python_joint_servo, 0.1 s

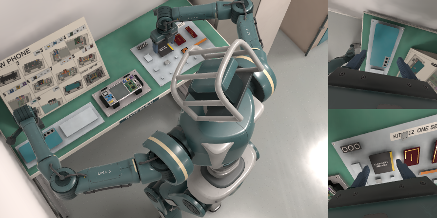R joints 81 46 -92 92 -97 82 -124, 491 -237 33, -1 -1 -100, -16 -99 1, 76. L joints 86 61 -91 77 -91 85 -84, 509 432 76, 0 0 -100, 99 -16 0, 88. Torso joints 416. Base. Camera -268 618 1725, 29 -34 -90, -71 -70 4
right.servo_j([1.406, 0.804, -1.604, 1.614, -1.692, 1.437, -2.164])
right.gripper.move(0.076)
left.servo_j([1.496, 1.071, -1.592, 1.336, -1.585, 1.478, -1.461])
left.gripper.move(0.088)
torso.move(0.416)
base.move(0.000, 0.000, 0.000)

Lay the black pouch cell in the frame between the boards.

right.servo_j([1.400, 0.803, -1.606, 1.611, -1.696, 1.432, -2.164])
right.gripper.move(0.072)
